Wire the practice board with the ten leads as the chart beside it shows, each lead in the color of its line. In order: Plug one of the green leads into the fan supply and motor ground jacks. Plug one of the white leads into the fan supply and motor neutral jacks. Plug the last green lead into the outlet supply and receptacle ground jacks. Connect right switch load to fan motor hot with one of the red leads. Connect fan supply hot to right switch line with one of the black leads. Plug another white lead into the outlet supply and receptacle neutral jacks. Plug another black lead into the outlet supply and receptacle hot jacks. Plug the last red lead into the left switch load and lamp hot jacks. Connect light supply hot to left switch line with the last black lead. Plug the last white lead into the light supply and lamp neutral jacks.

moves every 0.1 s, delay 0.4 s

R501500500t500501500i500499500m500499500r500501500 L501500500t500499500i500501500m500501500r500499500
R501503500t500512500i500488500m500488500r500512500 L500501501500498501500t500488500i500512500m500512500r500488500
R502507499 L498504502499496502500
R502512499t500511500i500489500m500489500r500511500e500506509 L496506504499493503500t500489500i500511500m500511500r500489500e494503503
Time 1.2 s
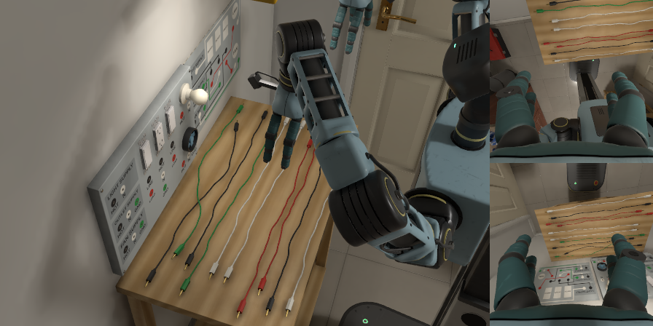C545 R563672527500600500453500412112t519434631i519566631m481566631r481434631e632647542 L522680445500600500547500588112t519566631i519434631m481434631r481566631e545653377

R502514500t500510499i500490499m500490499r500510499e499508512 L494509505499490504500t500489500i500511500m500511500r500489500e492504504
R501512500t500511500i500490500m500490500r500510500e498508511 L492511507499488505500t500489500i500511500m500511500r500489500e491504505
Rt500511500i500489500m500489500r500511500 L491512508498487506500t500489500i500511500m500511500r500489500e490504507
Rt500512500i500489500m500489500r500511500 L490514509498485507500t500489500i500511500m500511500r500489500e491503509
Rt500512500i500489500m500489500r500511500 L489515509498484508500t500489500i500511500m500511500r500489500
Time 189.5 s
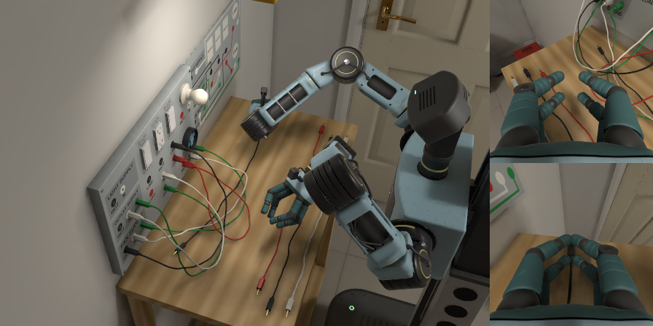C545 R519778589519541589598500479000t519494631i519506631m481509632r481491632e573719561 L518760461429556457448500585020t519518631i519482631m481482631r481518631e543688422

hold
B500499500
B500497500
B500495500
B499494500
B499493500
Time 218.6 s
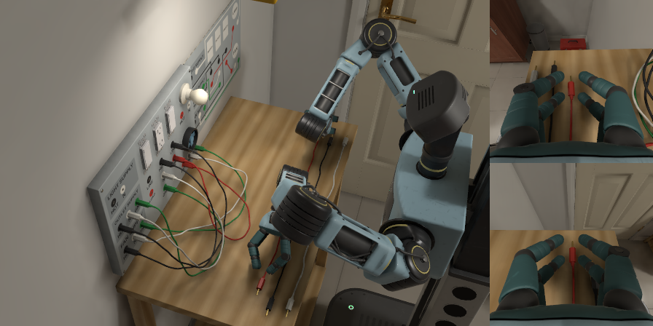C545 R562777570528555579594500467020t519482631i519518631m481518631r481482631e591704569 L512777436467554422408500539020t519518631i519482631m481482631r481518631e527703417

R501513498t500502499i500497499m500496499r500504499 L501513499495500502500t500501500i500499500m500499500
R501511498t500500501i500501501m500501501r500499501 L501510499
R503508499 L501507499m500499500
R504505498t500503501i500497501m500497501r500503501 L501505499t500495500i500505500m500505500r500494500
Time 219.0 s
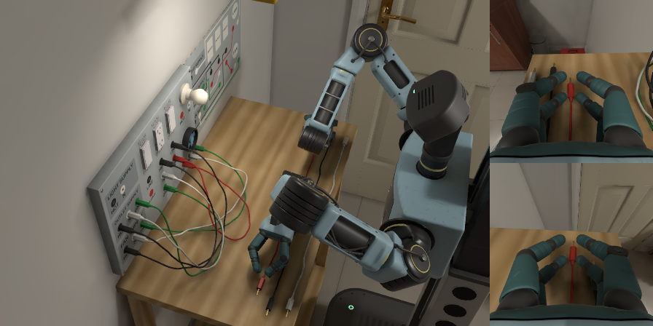C545 R562781569524543587596500473013t519485631i519514630m481514630r481486630e583705565 L512781435465543417408500538010t519513631i519487631m481487631r481514630e527705426

R503503499500500500500t500505500m500496500r500504500 Li500504500m500505500
R501504500t500506499i500495500m500496500r500505500 L501503500t500495500i500504500r500494499
Rt500506500i500495500m500496501r500505500 Lt500495500i500505500m500499500r500499499
Rt500505500i500495500m500502501r500501500 Lt500495500m500499500r500499499
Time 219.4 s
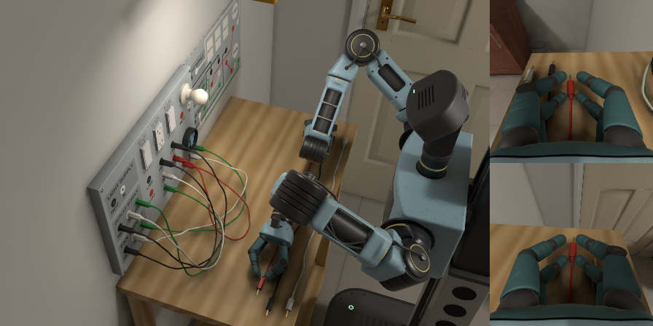C545 R562783569523541588597500474014t519485631i519515631m481513631r481486631e581707564 L512783435465540416408500538014t519515631i519485631m481485631r481515632e527706429

R501503500t500505500i500495500 L500502500t500495500i500505500
Rt500505500i500495500r500500499 L500502500t500498500i500503500m500501500
Rt500506500i500494500 Lt500497498i500505498m500506498r500493498
R501502500i500494499 L500501500t500498498i500504498m500506498r500494498
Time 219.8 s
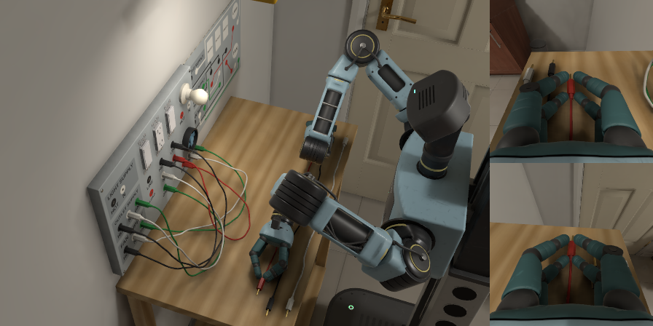C545 R562784568523541588597500474002t519492631i519509631m481508631r481489632e580707564 L512784435465540415408500538002t519508631i519491631m481488631r481512632e527706429

R501499500t500503498i500496498m500499500r500502499 L500498500t500496498i500505498m500507498r500492498
R501496500t500507497i500490496m500494498r500508498 L501495500t500497499r500493498
R501491500t500507496i500489495m500493497r500509497 L502490500
R501487499 L502486501t500496498i500506497m500505498r500493497
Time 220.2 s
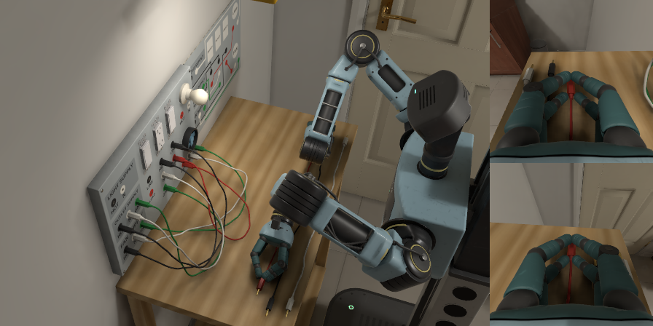C545 R562784568524541588597500474000t519495632i519508633m481508631r481489631e580707564 L512784435465540415408500538000t519506631i519493631m481488631r481512631e527707429

R501483497t500507497 L502483501m500506498
R500482496 L502483502
R500486497 L502487501
hold
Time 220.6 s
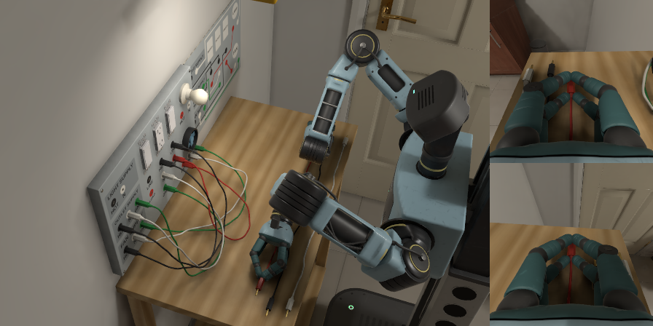C545 R562782569523541588597500474000t519496632i519507632m481508631r481491631e582706564 L511783435465540416408500539000t519506631i519493631m481491630r481510631e528705428

hold
hold
hold
hold
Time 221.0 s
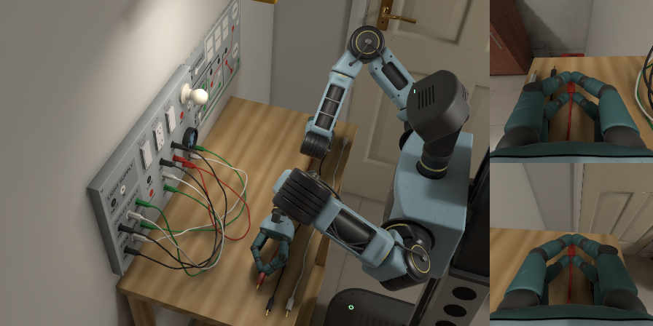C545 R562778568523541588597500474000t519496632i519507632m481508631r481491631e584704564 L512778436465541416408500539000t519506630i519493631m481491631r481509631e529703427

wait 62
R496495496499497499500 L497487503503502500500
R491491493498493498500 L492474506506505500500
R483489490497487495500 L485462508510510500500
R477490487496482492500 L478456509513514500500
R470491484496479489500 L473455509514517500500
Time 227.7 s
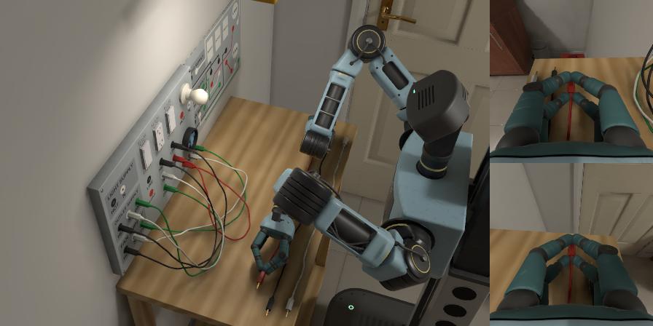C545 R562777568523541588597500474000t519496632i519507632m481508631r481491631e584704564 L512777436465541416408500539000t519506630i519493631m481491631r481509631e529702426

R466492481497478487500 L470456510515519501500
R463490479499479486500 L469460510515520502500
R461489476500480485500 L469463510515521503500
R460486473502481484500 L470467510514522504500
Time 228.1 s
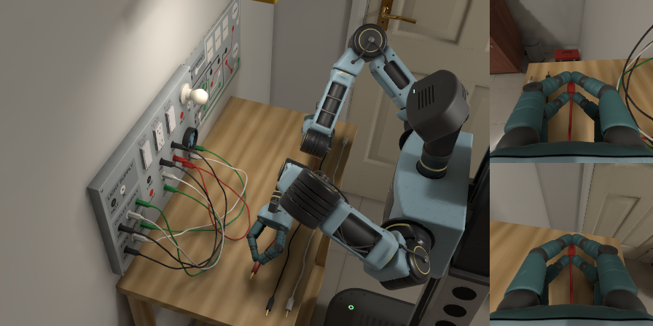C545 R555774564512543589599492491000t519496632i519507632m481508631r481491631e584702562 L506765439455551427413495550000t519506630i519493631m481491631r481509631e534695416

R460484471503481483500 L471471510513522505500
R460482470505481482500e485494466 L472475510513522505500
R461480469507481482500e488489458 L474479510513522505500e500518459
R461478467508481483500e490490456 L475482509513521506500e495526458
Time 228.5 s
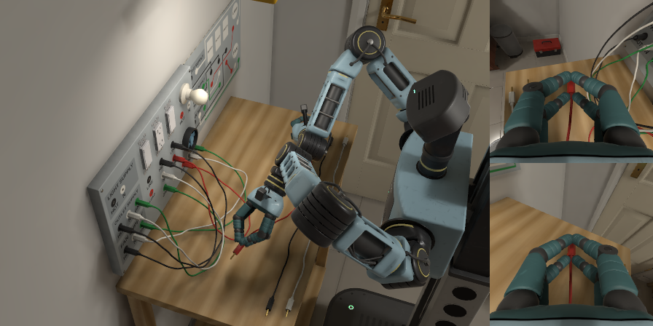C545 R544772559501544590597478510000t519496632i519507632m481508631r481491631e579701556 L497755443442560444424486563000t519506630i519493631m481491631r481509631e538692402

R461476466509482484500e490493459 L476485509513521507500e493531459
R462475466510482484500 L477487508513520507500e496530462
R463474467511482484500 L479489509513520507500
R464473467511482485500 L480491509512519507500
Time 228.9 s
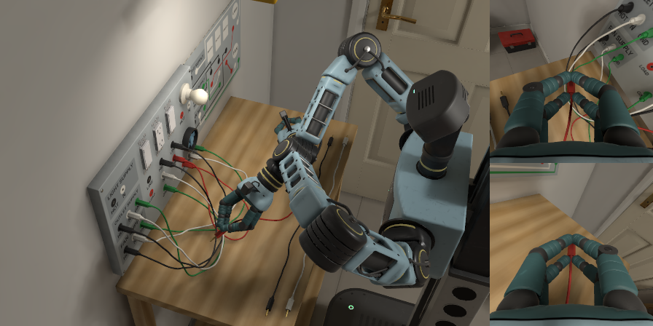C545 R531766550491540591587459526000t519496632i519507632m481508631r481491631e575699544 L487747447429563468441473576000t519506630i519493631m481491631r481509631e539696389

R465472467512482486500 L482494509512519508500
R466472467512482486500 L482496509512519508500
R466471468513481487500 L483498509513518508500
R467471468513481487500 L484499509513518508500
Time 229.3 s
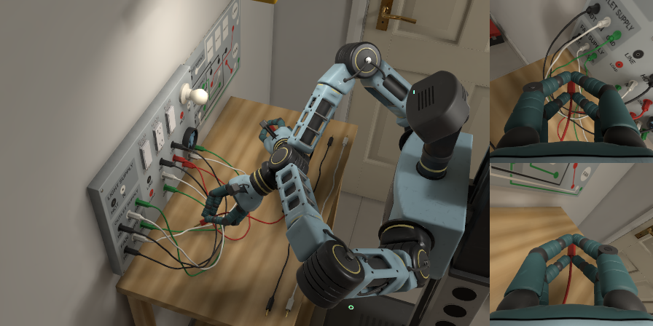C545 R518758539480533592572441536000t519496632i519507632m481508631r481491631e572698533 L480743450421561493461459582000t519506630i519493631m481491631r481509631e538705378

R467470469513481488500e499501481 L484500510513517508500
R468470470514480488500e499501483 L484502509512517508500
R468470471514480489500 L485503509512517507500
R469470472514480489500 L485505509512516507500
